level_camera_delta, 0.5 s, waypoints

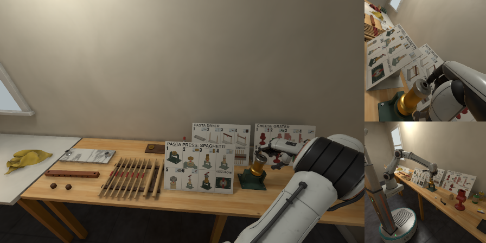R 478 602 547, -19 96 21, -63 -28 73, 52, tips 21 20 176, 22 126 178, 8 62 105, -14 57 94, -30 56 84. Base. Camera 813, 0 53 85, 100 0 0

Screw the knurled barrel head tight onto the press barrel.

R535502464500484499492t500499500i499483499m500500500r500500500l500500500 B500500499
